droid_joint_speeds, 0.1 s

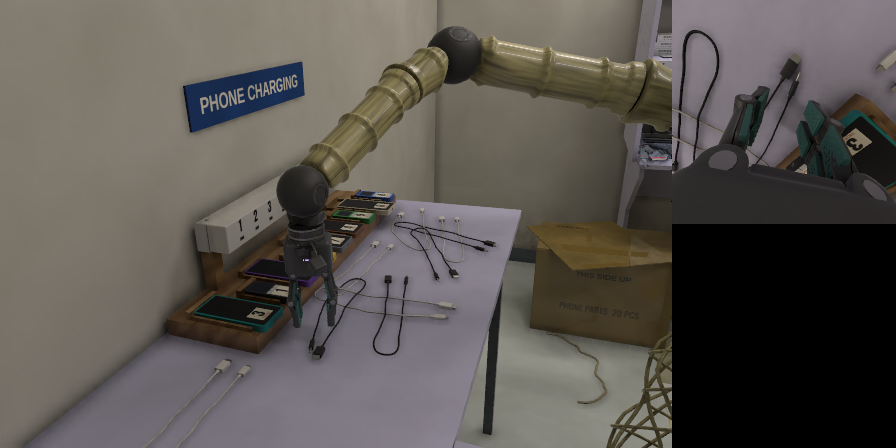R joints 107 17 53 73 -62 -67 -38, 896 -48 858, -2 0 -100, 99 -12 -2, 48. Torso joints 596. Base. Camera 901 799 1356, -6 -93 -36, -100 8 -5

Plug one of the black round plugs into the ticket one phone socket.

[-0.02, -0.01, -0.01, -0.03, 0.00, 0.02, -0.01, 0.56, 0.000, 0.000, 0.000, 0.00]
